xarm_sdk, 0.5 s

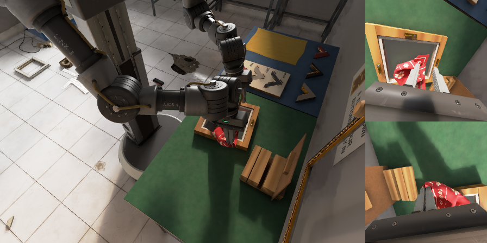R 523 -27 115, 28 -7 -96, -94 -22 -26, 2. L 446 156 111, 35 -5 -94, 92 21 33, 32. Base. Camera 656 -395 741, -41 42 -81, 76 64 -5
right.set_servo_cartesian([522.9, -27.2, 115.3, -165.1, -7.2, -79.0])
right.set_gripper_position(13)
left.set_servo_cartesian([445.9, 155.8, 110.8, 160.6, 6.8, 100.5])
left.set_gripper_position(250)
base.move(0.0, 0.0, 0.0)

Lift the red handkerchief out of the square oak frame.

right.set_servo_cartesian([512.3, 20.8, 115.8, -165.1, -7.4, -73.4])
right.set_gripper_position(7)
left.set_servo_cartesian([419.3, 196.2, 110.4, 160.5, 6.6, 106.1])
base.move(9.8, -0.4, -4.5)
